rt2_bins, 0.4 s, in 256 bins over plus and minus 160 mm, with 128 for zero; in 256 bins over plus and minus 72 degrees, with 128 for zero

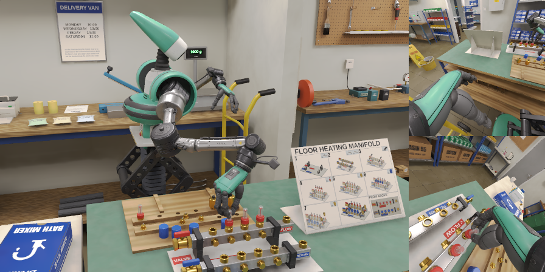R 71 -767 147, -1 0 -100, -95 -31 1, 7, tips 15 35 124, 24 57 125, 6 58 124, -10 42 56, -22 42 51. L 337 21 263, -39 -38 -84, -66 75 -3, 96, tips 15 12 123, 21 -106 124, 4 -106 125, -13 -107 122, -28 -104 102. Base. Camera -313 -1709 724, 29 90 -31, 95 -30 1

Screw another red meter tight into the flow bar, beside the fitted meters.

0 128 128 128 128 128 140 238 126 118 131 129 133 130 128 132 129 128 127 128 128 128 128 128 128 128 128 128 128 0 128 128 128 128 128 128 128 128 128 128 128 128 128 128 128 128 128 128
